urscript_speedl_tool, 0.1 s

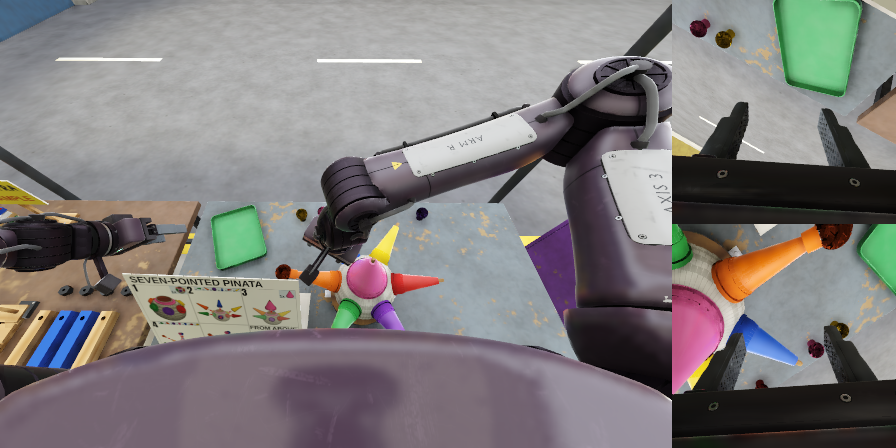R -25 494 238, -18 95 25, -86 -28 42, 70. L -402 471 271, 26 80 55, -91 39 -14, 62. Base. Head 0 57. Camera 1558, 0 84 54, 100 0 0

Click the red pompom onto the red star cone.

speedl(in_tool([-0.138, -0.022, 0.076, 0.05, -0.25, 1.32]), a=5) # right
rq_move(94) # right
speedl(in_tool([0.000, 0.000, 0.000, 0.00, 0.00, 0.00]), a=5) # left
rq_move(111) # left
set_base([0.000, 0.000, 0.00])
set_head([0.00, 0.00])
